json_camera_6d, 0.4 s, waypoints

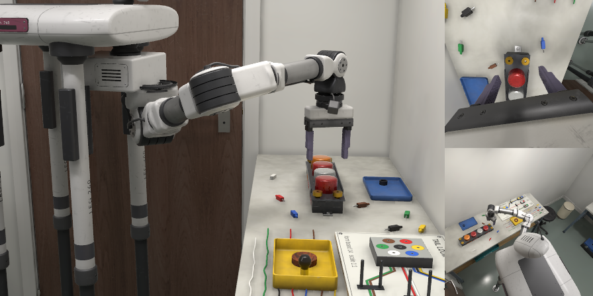R 261 16 1526, 0 97 23, -98 4 -17, 80. Base. Camera 1389, 0 -97 -24
{"arm": {"position": [0.261, 0.016, 1.526], "rotation": [0.177, 0.225, -0.958, -0.984, 0.042, -0.172], "gripper": 0.080}, "base": [0.000, 0.000, 0.000]}

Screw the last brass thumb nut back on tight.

{"arm": {"position": [0.222, -0.019, 1.522], "rotation": [0.421, 0.206, -0.883, -0.907, 0.097, -0.410], "gripper": 0.080}, "base": [0.000, 0.000, 0.000]}
